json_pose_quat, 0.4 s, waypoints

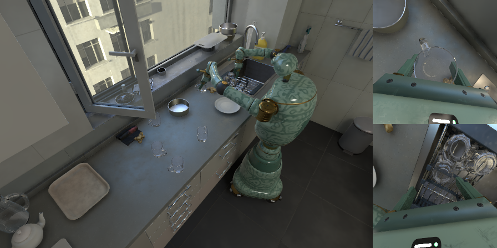R 565 -300 107, 0 14 -99, 64 -76 -11, 100. L 681 79 146, 42 12 -90, 47 -88 10, 78. Base. Camera -216 1241 1137, 48 -52 -71, -75 -66 -3
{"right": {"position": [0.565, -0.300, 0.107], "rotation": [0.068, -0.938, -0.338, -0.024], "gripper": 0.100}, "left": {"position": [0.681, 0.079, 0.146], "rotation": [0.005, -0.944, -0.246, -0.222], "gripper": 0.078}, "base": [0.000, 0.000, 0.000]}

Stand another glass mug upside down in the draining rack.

{"right": {"position": [0.528, -0.286, 0.154], "rotation": [0.194, -0.906, -0.367, -0.084]}, "left": {"position": [0.636, 0.028, 0.141], "rotation": [-0.127, -0.932, -0.333, -0.059], "gripper": 0.068}}
